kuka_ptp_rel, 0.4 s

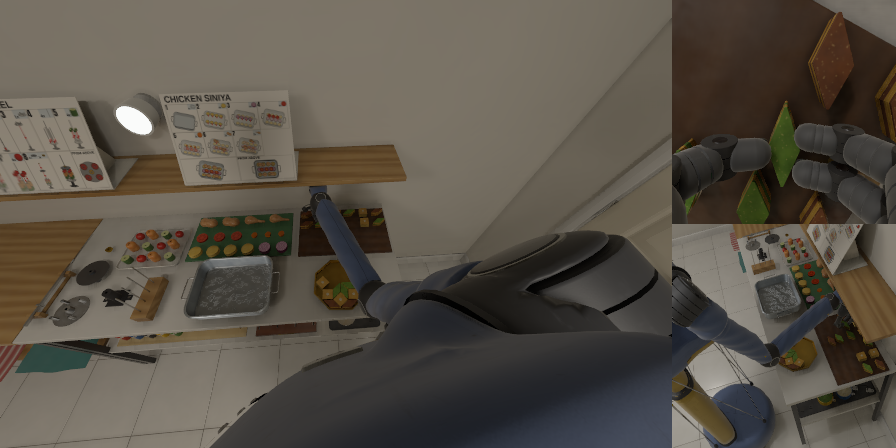R joints 18 4 1 85 16 -104 -14, 796 -319 41, 0 0 -100, 100 -6 0, 16, tips 0 -21 159, 15 17 160, -15 18 159. Torso joints 929. Base. Head -29 52. Camera 123 -41 948, 54 -30 -79, -48 -88 0

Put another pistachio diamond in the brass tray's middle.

PTP_REL {A1 -4.86, A2 0.04, A3 -1.91, A4 6.72, A5 0.66, A6 -1.99, A7 1.93}
GRIP(1.0)
